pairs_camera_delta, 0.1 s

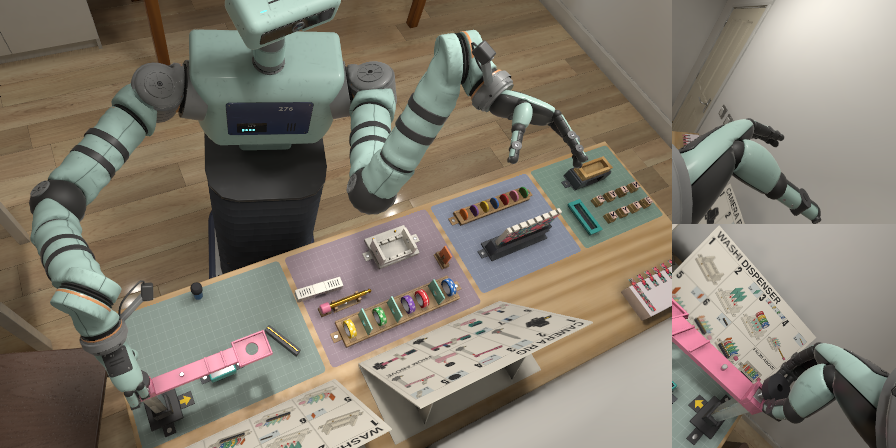R -331 264 828, -15 48 86, 42 82 -39, 29, tips 13 17 104, 18 59 105, 3 58 105. L 294 -93 690, 6 93 -36, -99 1 -13, 81, tips 13 10 103, 18 -89 104, 3 -89 105. Base. Camera 1172, 14 -48 -87

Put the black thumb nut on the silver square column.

R: position x=+0 y=+3 z=+4 rotation rx=-0.3 ry=-0.5 rz=+0.2 grip=-15 thumb thumb_x=+2 thumb_y=+16 thumb_z=-4 index index_x=-1 index_y=-11 index_z=-3 middle middle_x=+0 middle_y=-5 middle_z=-1 | L: position x=+0 y=+0 z=+0 | base forward=+0 left=+0 turn_left=+0.0
